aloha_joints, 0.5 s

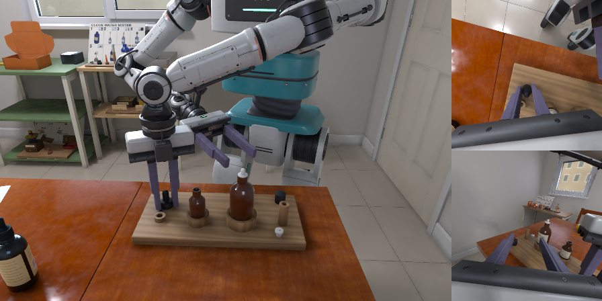R joints 22 47 -71 120 -34 -9 -109, 382 38 110, 48 86 -19, 87 -49 0, 68. L joints 85 -13 -114 46 -77 70 102, 514 -78 35, 0 0 -100, -70 72 0, 26. Torso joints 358. Base. Camera 974 274 446, -81 -37 -45, -41 91 0
[1.489, -0.228, -1.989, 0.807, -1.346, 1.225, 1.783, 0.21, 0.388, 0.816, -1.245, 2.087, -0.593, -0.149, -1.905, 0.53, 0.358, 0.000, 0.000, 0.000]

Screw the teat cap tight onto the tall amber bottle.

[1.524, -0.202, -1.981, 0.855, -1.336, 1.237, 1.867, 0.00, 0.388, 0.815, -1.246, 2.088, -0.593, -0.150, -1.905, 0.53, 0.358, 0.000, 0.000, 0.000]
